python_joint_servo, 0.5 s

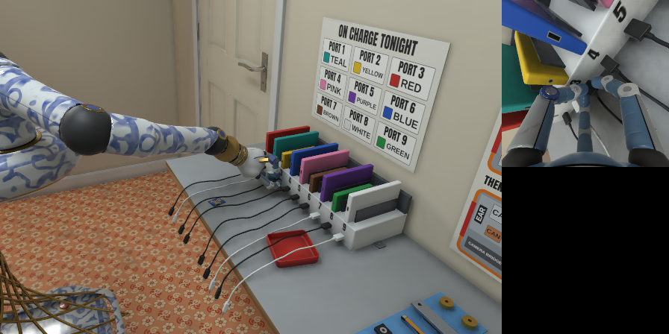R joints 64 98 71 87 37 -28 56, 726 -191 817, 80 0 -60, -60 -3 -80, 10, tips 0 -4 142, 18 9 147, -14 6 147. Torso joints 578. Base. Camera 201 -1005 1367, 42 77 -47, 89 -46 4
arm.servo_j([1.123, 1.706, 1.234, 1.510, 0.649, -0.485, 0.984])
arm.gripper.move(0.010)
arm.move_thumb(0.000, -0.004, 0.142)
arm.move_index(0.018, 0.009, 0.147)
arm.move_middle(-0.014, 0.006, 0.147)
torso.move(0.578)
base.move(0.000, 0.000, 0.000)

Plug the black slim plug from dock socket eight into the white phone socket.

arm.servo_j([1.194, 1.681, 1.258, 1.625, 0.653, -0.537, 0.980])
arm.gripper.move(0.018)
arm.move_thumb(0.000, -0.016, 0.146)
arm.move_index(0.017, 0.010, 0.147)
arm.move_middle(-0.015, 0.008, 0.147)
